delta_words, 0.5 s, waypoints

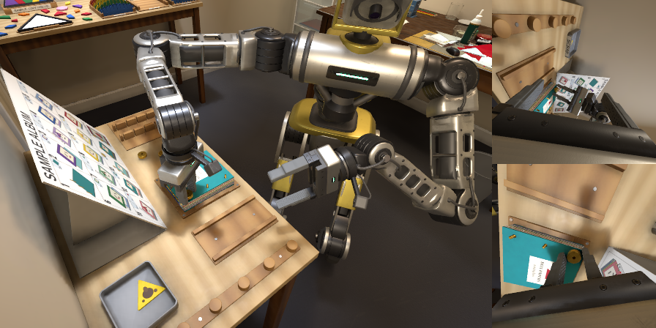R -118 527 435, 0 100 0, -34 0 -94, 31. L 83 440 374, -91 29 -28, -24 -95 -19, 110. Base. Camera 582, 3 70 71, 100 -4 0

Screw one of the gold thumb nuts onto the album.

R down 1 ccw 69 L right 0 B500500500
